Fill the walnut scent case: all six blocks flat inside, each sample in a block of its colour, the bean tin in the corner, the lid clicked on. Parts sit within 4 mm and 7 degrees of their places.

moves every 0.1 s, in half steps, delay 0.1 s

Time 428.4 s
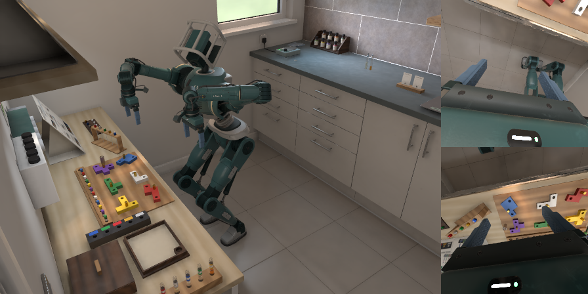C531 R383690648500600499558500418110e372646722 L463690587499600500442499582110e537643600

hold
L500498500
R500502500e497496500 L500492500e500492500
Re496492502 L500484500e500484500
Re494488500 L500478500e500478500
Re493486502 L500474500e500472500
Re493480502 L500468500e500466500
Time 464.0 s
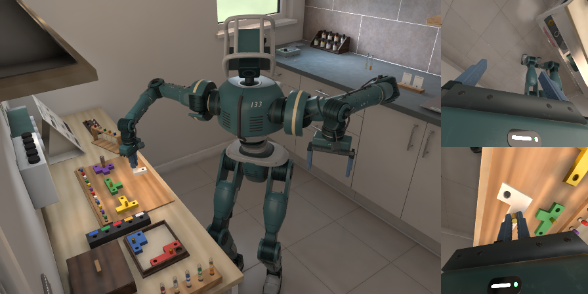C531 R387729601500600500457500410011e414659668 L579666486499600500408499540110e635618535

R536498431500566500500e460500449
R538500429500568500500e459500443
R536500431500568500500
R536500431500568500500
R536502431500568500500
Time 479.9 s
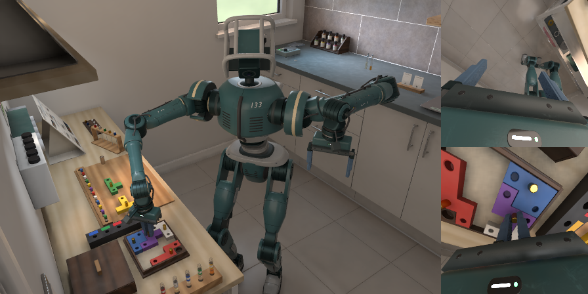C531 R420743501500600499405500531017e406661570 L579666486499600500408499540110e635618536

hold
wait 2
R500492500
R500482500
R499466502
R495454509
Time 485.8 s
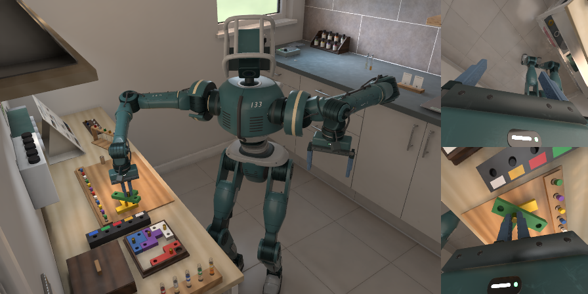C531 R395728541500600500408500461011e392653617 L579666486499600500408499540110e635618535

R582500399500452500500e515490388
R581498398500452500500
R581498398500452500500
R581500398497452500500
R581500398497452500500
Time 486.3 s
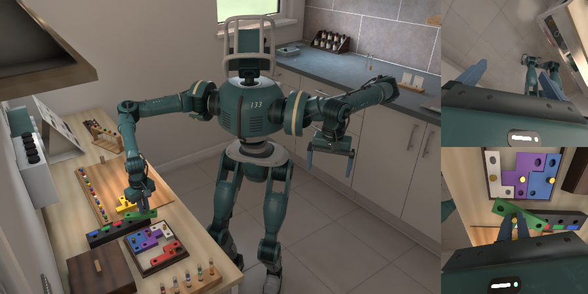C531 R417728514500600500435500424011e397653587 L579666486499600500408499540110e635618536

R576504404500454500500
R569512414500458500500
R550530440497470500500
R529544464497482500500
R509538484
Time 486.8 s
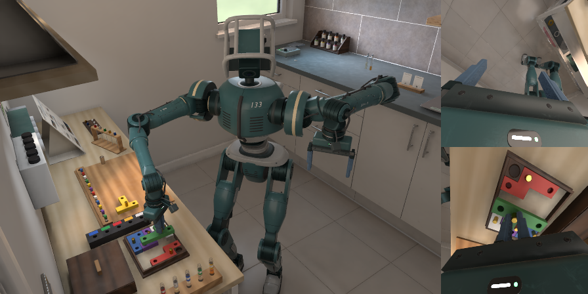C531 R435732493500600500466500406011e412657563 L579666486499600500408499540110e635618536

R502524494500498500500
R500512500
hold
hold
R497498500
hold
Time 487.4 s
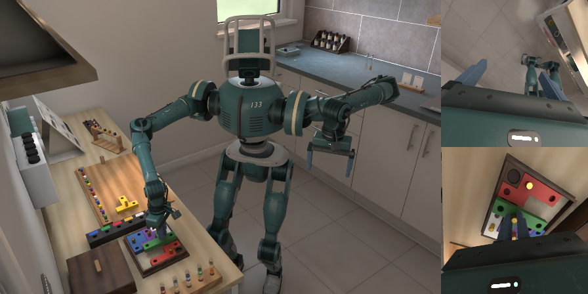C531 R435737491500600500468500405011e414661561 L579666486499600500408499540110e635618536

R499500502
R500504503500498500500
R502508501
R502508501
R502508501
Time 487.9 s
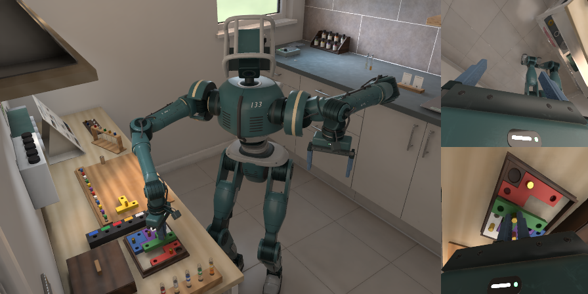C531 R435738492500600500469500405011e414661561 L579666486499600500408499540110e635618535

R500508500
R500508500
R500510500
R500512500
R500510500
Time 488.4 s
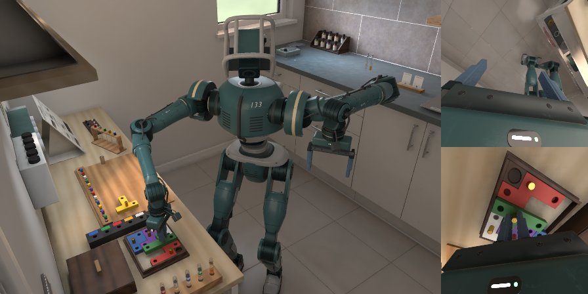C531 R435740492500600500469500405011e415662561 L579666486499600500408499540110e635618535

R502508501
R500508500
R500508500
R500506500
R500504500
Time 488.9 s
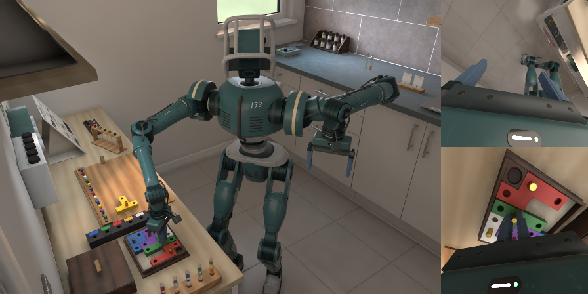C531 R435743492500600500469500405011e415664560 L579666486499600500408499540110e635618535

hold
hold
R500502500500500500510
R500502500500500500508
hold
hold
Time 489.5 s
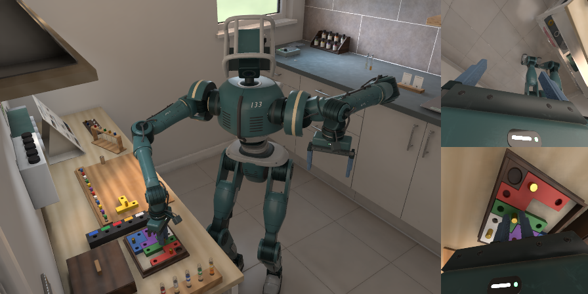C531 R435744492500600500469500405019e415664560 L579666486499600500408499540110e635618535

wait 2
R500492500
R499482502
R497466503
R496454510500502500500
R487458531500504500500e471464528
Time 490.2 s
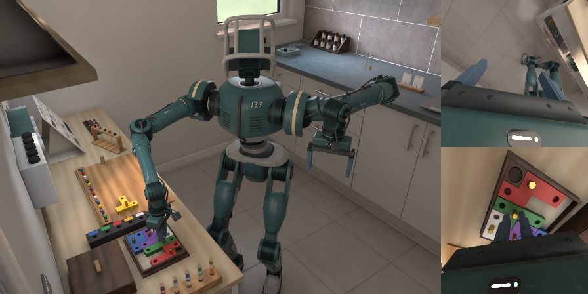C531 R435738492500600499469499405019e414662561 L579666486499600500408499540110e635618535

R473474556500504500506e455472551
R458488585500506500500e443482575
R449496604500510500500
R444500613500510500500
R444500616501510498500
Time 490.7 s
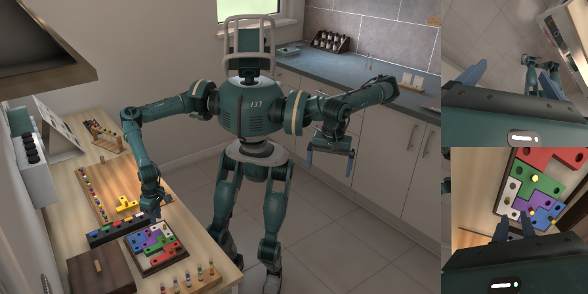C531 R427733509499600499464499407025e402655577 L579666486499600500408499540110e635618535

R444500616503510500500
R444500616503510500500
R444500616501510498500
R444500616500510500500
R446500614502510501500
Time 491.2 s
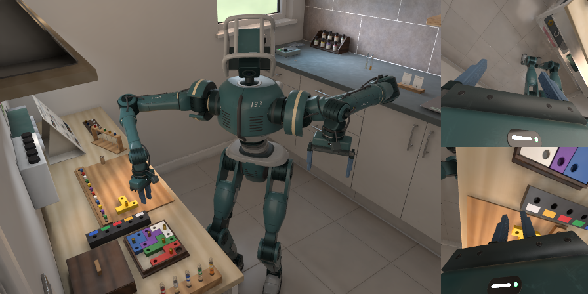C531 R410733543500600499454499411025e392654610 L579666486499600500408499540110e635618535

R446500614502508501500
R443500615501508498500
R444500613501510498500
R452500601500510500500e542508598
R461502585502508501500e541512578
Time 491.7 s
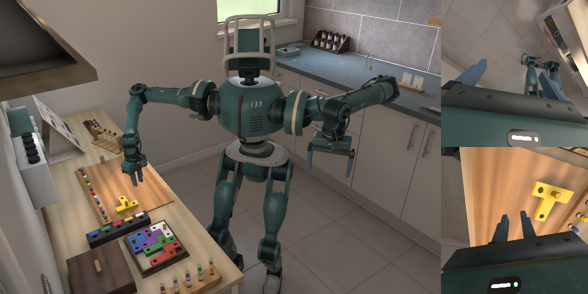C531 R396733571500600499448499415025e398655644 L579666486499600500408499540110e635618535

R473502556
R485500527
R495500509
hold
hold
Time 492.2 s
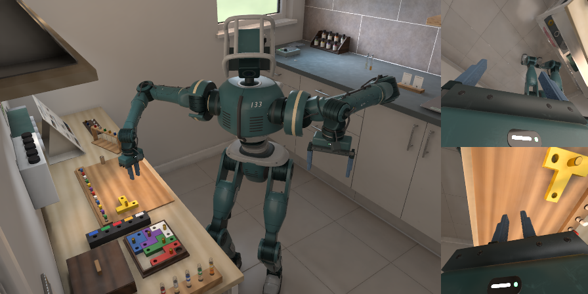C531 R390733585499600500445499417025e404657656 L579666486499600500408499540110e635618536

R500500500 B500499501
B501496510
B503491527
B505485545
B506481557
B507480561
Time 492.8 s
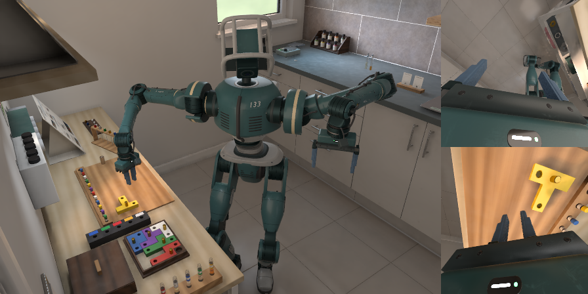C531 R388733572499600500453499412025e397657647 L585666492499600500405499531110e636618544

B507481559
B506483550
B504488535
B501495516
hold
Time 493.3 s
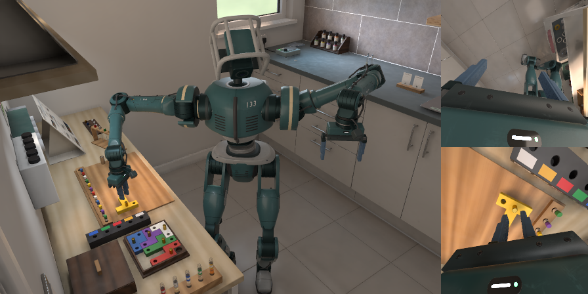C531 R386733549499600500469499405025e381657621 L594666504499600499401499514110e636618567

hold
hold
hold
hold
hold
R500504500
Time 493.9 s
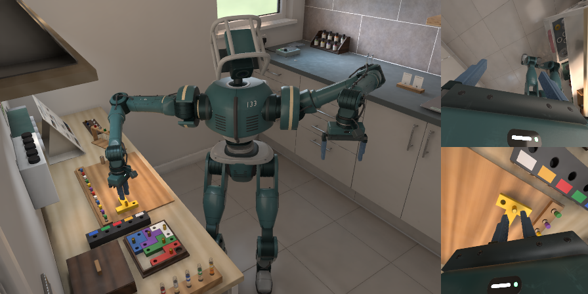C531 R386733548499600499469499405025e381657621 L595666504499600499401499514110e636618567

R500510500
R500522500
R500534500
R500540500500502500500
R500540500
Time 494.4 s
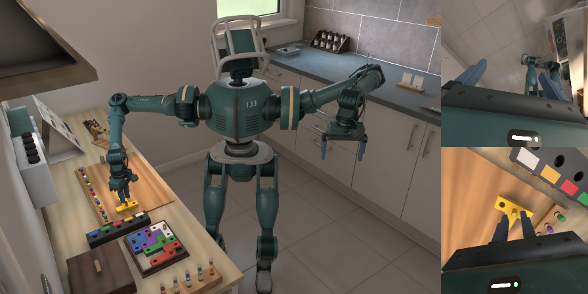C531 R386739548499600500469499405025e380656619 L595666504499600499401499514110e636618567

R500528500
R500514500
hold
R502502501
R502500501500500500474
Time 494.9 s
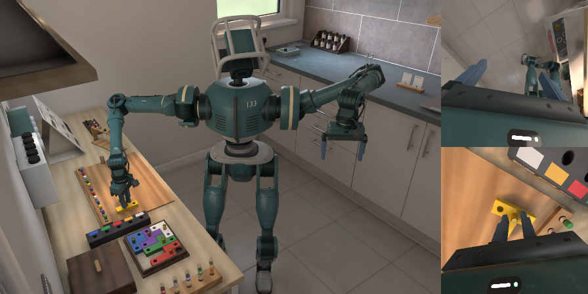C531 R386744548499600499468499405025e379656616 L595666504499600499401499514110e636618567

hold
hold
hold
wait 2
R500494500
R500484500
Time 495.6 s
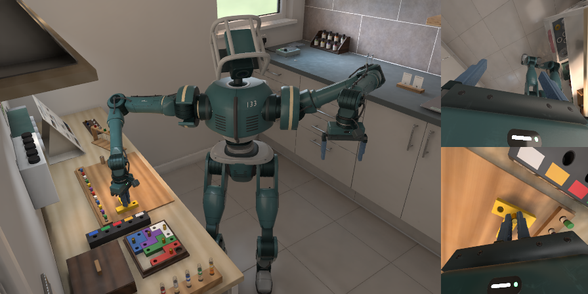C531 R387744548499600499468499405011e379656616 L595666504499600499401499514110e636618567

R498464499
R501446493500502500500
R510438479500510500500
R517440462500522500500
R528460434500540500500
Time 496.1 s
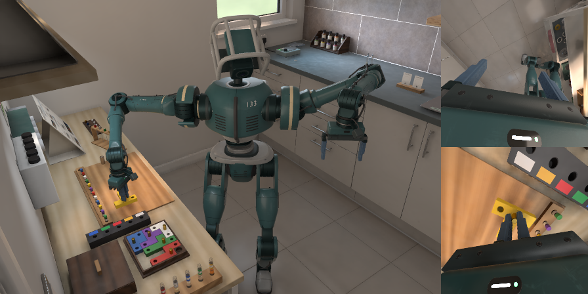C531 R387734547499600499465499406011e380656619 L595666504499600499401499514110e636618567

R538480408500554500500
R544494395502562501500
R546498392500564500500e498488374
R546500392500566500500e509488380
R548500390499566502500e521488381
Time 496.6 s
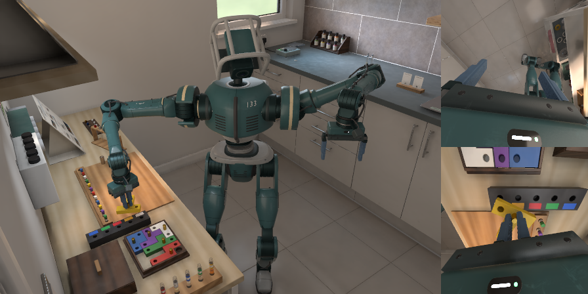C531 R397728523499600500425500433011e378654593 L595666504499600499401499514110e636618567

R548500390499566502500e532492384
R548498390497566500500e539492391
R546500392497566500500e548500393
R545498391499564502500
R544506398499560502500
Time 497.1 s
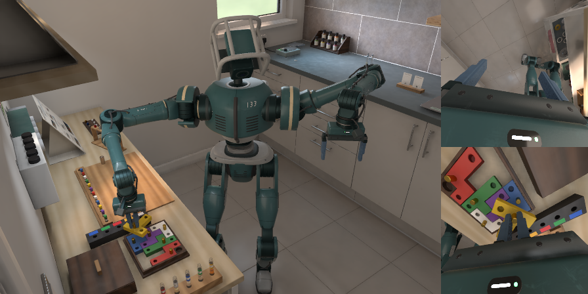C531 R409728496500600500402500483011e387652562 L595666504499600499401499514110e636618567

R539514409499554502500
R527530436499540502500
R514542462499524502500
R506538484497510500500
R501524496
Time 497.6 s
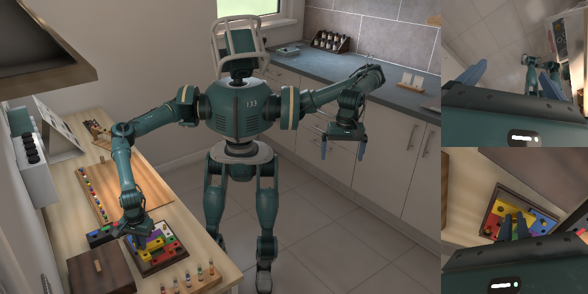C531 R419732474499600500404499529011e401657543 L595666504499600499401499514110e636618567

R497510500500500500500
hold
hold
hold
R502500501
R505500504
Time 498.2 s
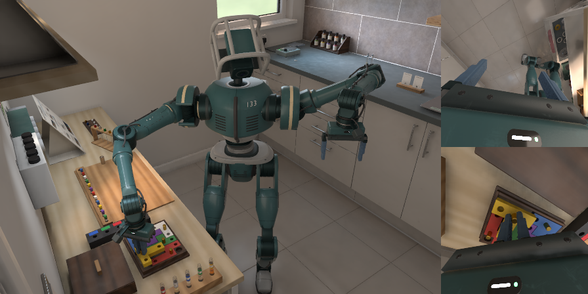C531 R420737472499600500405500532011e402659542 L595666504499600499401499514110e636618567

R507502504
R506502502
R505504504
R503506503
R500508500
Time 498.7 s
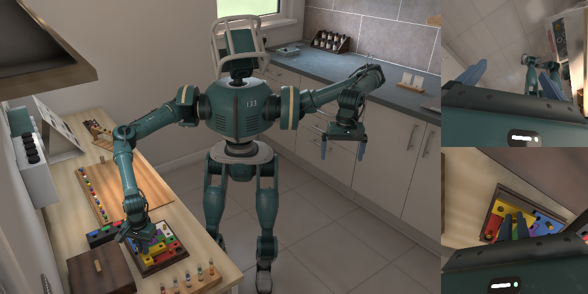C531 R421738473499600500405500532011e402659542 L595666504499600499401499514110e636618567

R500508500
R500508500
R500508500
R500512500
R500500500
